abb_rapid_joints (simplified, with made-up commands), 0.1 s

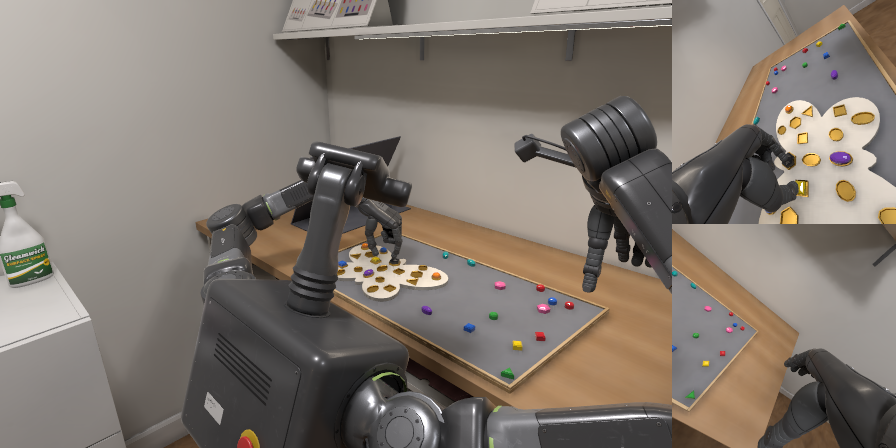R joints 151 60 -68 110 -80 112 -128, 435 -275 245, 0 0 -100, 100 0 0, 96, tips 15 -12 123, 21 106 124, 4 106 125, -13 107 122, -28 104 102. L joints 117 65 -75 93 113 -78 -31, 565 292 48, 0 0 -100, -48 88 0, 18, tips 15 -24 124, 16 -70 125, 6 -43 72, -10 -41 62, -22 -40 56. Torso joints 70. Base. Camera -215 -515 561, 58 73 -36, 77 -63 -6
T_ROB_R: MoveAbsJ [150.8,60.1,-68.3,109.9,-80.4,111.8,-128.2], v10, fine, tool0;
T_ROB_R: g_MoveTo 96.0;
T_ROB_R: Set_thumb [15.0,-12.0,123.1];
T_ROB_R: Set_index [21.1,105.6,124.2];
T_ROB_R: Set_middle [4.0,106.3,125.3];
T_ROB_R: Set_ring [-12.5,106.7,121.6];
T_ROB_R: Set_little [-28.2,104.4,102.2];
T_ROB_L: MoveAbsJ [117.5,64.8,-75.0,93.1,112.8,-78.3,-30.6], v10, fine, tool0;
T_ROB_L: g_MoveTo 18.1;
T_ROB_L: Set_thumb [14.9,-23.6,124.1];
T_ROB_L: Set_index [15.6,-70.1,125.1];
T_ROB_L: Set_middle [6.0,-43.3,72.2];
T_ROB_L: Set_ring [-9.7,-41.4,61.5];
T_ROB_L: Set_little [-21.9,-40.0,55.9];
Set_torso [70.1];
Set_base [0.0,0.0,0.0];

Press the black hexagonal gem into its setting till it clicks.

T_ROB_R: MoveAbsJ [150.7,60.1,-68.3,109.8,-80.4,111.8,-128.2], v10, fine, tool0;
T_ROB_L: MoveAbsJ [116.8,65.1,-75.0,93.2,112.7,-77.9,-31.0], v40, fine, tool0;
T_ROB_L: g_MoveTo 18.8;
T_ROB_L: Set_thumb [15.0,-23.3,124.1];
T_ROB_L: Set_index [14.5,-70.9,125.1];
T_ROB_L: Set_middle [6.0,-43.3,74.2];
T_ROB_L: Set_ring [-9.7,-41.4,62.7];
T_ROB_L: Set_little [-21.9,-40.0,57.9];
